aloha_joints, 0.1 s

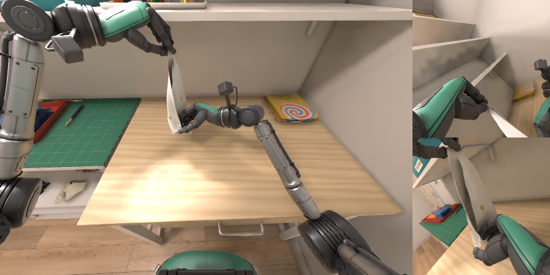R joints 37 13 -27 109 57 -64 44, 501 82 157, -24 83 -50, 96 29 1, 25, tips 15 27 124, 21 67 126, 4 67 126, -13 67 121, -28 69 109. L joints 58 38 -15 111 82 -58 -21, 565 94 355, 48 -52 -70, -31 64 -70, 0, tips 15 -41 124, 22 -52 126, 5 -49 125, -13 -47 122, -27 -49 109. Torso joints 191. Base. Head 0 36. Camera 169 0 457, 68 0 -73, 0 -100 0
[1.009, 0.659, -0.268, 1.940, 1.437, -1.014, -0.360, 0.00, 0.015, -0.041, 0.124, 0.022, -0.052, 0.126, 0.005, -0.049, 0.125, -0.013, -0.047, 0.122, -0.027, -0.049, 0.109, 0.641, 0.235, -0.472, 1.909, 0.994, -1.112, 0.769, 0.26, 0.015, 0.027, 0.124, 0.021, 0.067, 0.126, 0.004, 0.067, 0.126, -0.013, 0.067, 0.121, -0.028, 0.069, 0.109, 0.191, 0.000, 0.000, 0.000, 0.001, 0.628]

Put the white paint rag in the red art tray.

[1.009, 0.659, -0.268, 1.940, 1.437, -1.014, -0.360, 0.00, 0.019, -0.073, 0.108, 0.019, -0.031, 0.117, 0.005, -0.041, 0.121, -0.013, -0.048, 0.122, -0.027, -0.049, 0.109, 0.659, 0.228, -0.468, 1.868, 1.009, -1.105, 0.745, 0.26, 0.015, 0.027, 0.125, 0.021, 0.067, 0.126, 0.004, 0.067, 0.125, -0.013, 0.067, 0.122, -0.028, 0.069, 0.109, 0.191, 0.000, 0.000, 0.000, 0.001, 0.627]
